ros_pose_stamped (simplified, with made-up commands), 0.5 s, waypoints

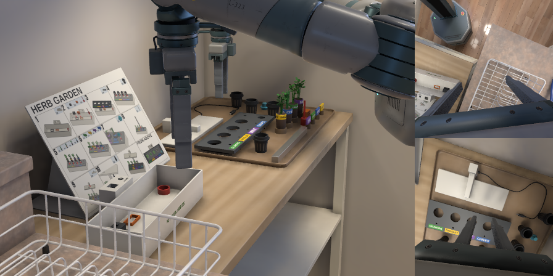R 442 -639 132, 0 0 -100, -37 -93 0, 44. L 624 397 332, 0 0 -100, 0 100 0, 128. Base. Camera 671 1406 697, -8 -94 -33, -100 9 -2
right_pose: {position: {x: 0.4415, y: -0.6386, z: 0.1317}, orientation: {x: 0.982, y: -0.189, z: 0.000, w: 0.001}}
right_gripper: {position: 0.0442}
left_pose: {position: {x: 0.6241, y: 0.3975, z: 0.3316}, orientation: {x: 0.001, y: -1.000, z: -0.001, w: 0.001}}
left_gripper: {position: 0.1280}
base: {forward: 0.0000, left: 0.0000, turn_left: 0.000}

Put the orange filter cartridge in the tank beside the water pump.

right_pose: {position: {x: 0.4412, y: -0.6400, z: 0.1311}, orientation: {x: 0.982, y: -0.189, z: 0.000, w: 0.001}}
left_pose: {position: {x: 0.6239, y: 0.3958, z: 0.3327}, orientation: {x: 0.001, y: -1.000, z: -0.001, w: 0.001}}
base: {forward: 0.0001, left: 0.0259, turn_left: -0.049}
